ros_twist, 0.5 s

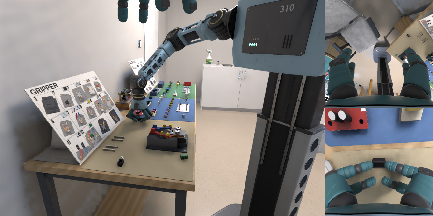R 346 -499 -3, 0 0 -100, -74 67 0, 20, tips 19 -18 108, 19 18 109, -19 13 106, -19 -13 106. L 563 87 448, 0 0 -100, 0 -100 0, 112, tips 19 66 131, 19 -66 131, -19 -66 131, -19 66 131. Base. Camera 695 350 401, -47 -82 -33, -87 50 0

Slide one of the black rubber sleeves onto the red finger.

right_twist: {linear: {x: 0.000, y: 0.000, z: 0.023}, angular: {x: 0.00, y: 0.00, z: 0.00}}
right_gripper: {position: 0.005}
right_thumb: {thumb_x: 0.000, thumb_y: 0.000, thumb_z: 0.000}
right_index: {index_x: 0.000, index_y: 0.000, index_z: 0.000}
right_middle: {middle_x: 0.000, middle_y: 0.000, middle_z: 0.000}
right_ring: {ring_x: 0.000, ring_y: 0.000, ring_z: 0.000}
left_twist: {linear: {x: 0.000, y: 0.000, z: 0.000}, angular: {x: 0.00, y: 0.00, z: 0.00}}
left_gripper: {position: 0.112}
left_thumb: {thumb_x: 0.000, thumb_y: 0.000, thumb_z: 0.000}
left_index: {index_x: 0.000, index_y: 0.000, index_z: 0.000}
left_middle: {middle_x: 0.000, middle_y: 0.000, middle_z: 0.000}
left_ring: {ring_x: 0.000, ring_y: 0.000, ring_z: 0.000}
cmd_vel: {linear: {x: 0.000, y: 0.000}, angular: {z: 0.000}}
